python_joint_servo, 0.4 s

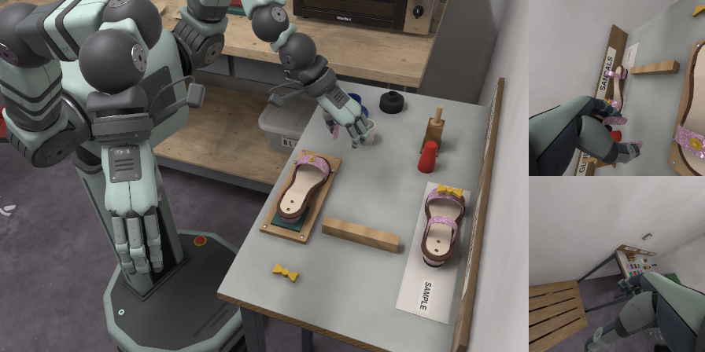R joints 157 2 16 59 72 -49 -19, 541 -294 1258, 0 -1 -100, 72 -69 0, 81, tips 13 -10 103, 18 89 104, 3 90 105, -11 90 102. L joints 162 11 25 117 36 -10 -14, 504 193 1051, 1 27 -96, -100 9 1, 46, tips 13 -9 105, 17 -68 105, 3 -68 105, -10 -62 102. Torso joints 686. Base. Camera 906 -482 1721, -48 52 -71, 77 64 -6
right.servo_j([2.741, 0.041, 0.279, 1.036, 1.252, -0.858, -0.333])
right.gripper.move(0.081)
right.move_thumb(0.013, -0.010, 0.103)
right.move_index(0.018, 0.089, 0.104)
right.move_middle(0.003, 0.090, 0.105)
right.move_ring(-0.011, 0.090, 0.102)
left.servo_j([2.826, 0.184, 0.431, 2.039, 0.626, -0.166, -0.241])
left.gripper.move(0.046)
left.move_thumb(0.013, -0.009, 0.105)
left.move_index(0.017, -0.068, 0.105)
left.move_middle(0.003, -0.068, 0.105)
left.move_ring(-0.010, -0.062, 0.102)
torso.move(0.686)
base.move(0.000, 0.000, 0.000)

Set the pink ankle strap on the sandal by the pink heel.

right.servo_j([2.742, 0.042, 0.280, 1.037, 1.252, -0.857, -0.332])
left.servo_j([2.743, -0.095, 0.645, 1.938, 0.811, -0.315, 0.201])
left.gripper.move(0.031)
left.move_thumb(0.013, -0.020, 0.104)
left.move_index(0.017, -0.061, 0.105)
left.move_middle(0.003, -0.064, 0.104)
left.move_ring(-0.010, -0.063, 0.102)
